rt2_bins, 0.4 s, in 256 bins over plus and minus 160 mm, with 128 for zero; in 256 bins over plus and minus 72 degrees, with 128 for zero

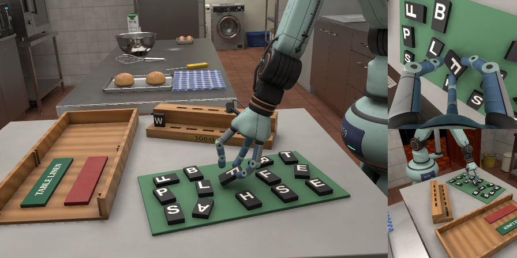R 488 261 60, 41 1 -91, -91 -5 -41, 39, tips 0 -27 147, 24 14 147, -25 14 147. Base. Camera 594 1052 481, -2 -93 -37, -100 4 -4

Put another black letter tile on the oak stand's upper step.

0 136 129 138 127 150 128 212 128 128 128 127 127 128 129 128 128 128 128 128
